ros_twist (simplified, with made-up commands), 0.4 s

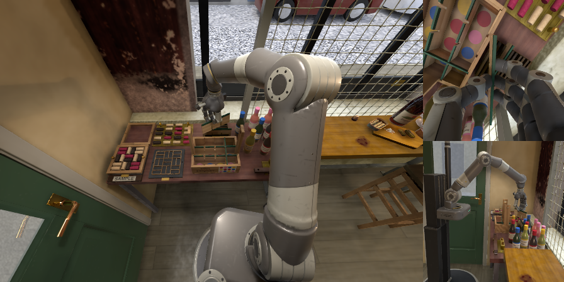R 608 270 1054, 5 2 -100, 77 64 5, 0, tips 0 -13 175, 30 8 178, 0 8 177, -30 8 177. Base. Camera 12 171 1664, 59 11 -80, 18 -98 0

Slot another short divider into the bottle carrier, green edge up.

twist: {linear: {x: -0.172, y: -0.008, z: 0.010}, angular: {x: 0.04, y: -0.07, z: 1.12}}
gripper: {position: 0.000}
thumb: {thumb_x: 0.000, thumb_y: 0.000, thumb_z: 0.000}
index: {index_x: 0.000, index_y: 0.000, index_z: 0.000}
middle: {middle_x: 0.000, middle_y: 0.000, middle_z: 0.000}
ring: {ring_x: 0.000, ring_y: 0.000, ring_z: 0.000}
cmd_vel: {linear: {x: 0.000, y: 0.000}, angular: {z: 0.000}}
